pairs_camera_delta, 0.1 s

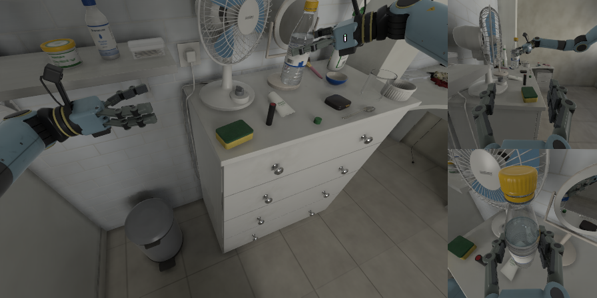R 216 -295 551, -76 -6 65, 52 -64 56, 56. L -167 -111 421, 92 -33 22, 39 66 -64, 92. Head -21 46. Camera 1334, 0 -69 -72

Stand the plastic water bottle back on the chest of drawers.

R: position x=+34 y=+2 z=+39 rotation rx=-1.3 ry=+3.8 rz=+4.4 grip=-10 | L: position x=+0 y=+0 z=+0 rotation rx=+0.0 ry=+0.0 rz=+0.0
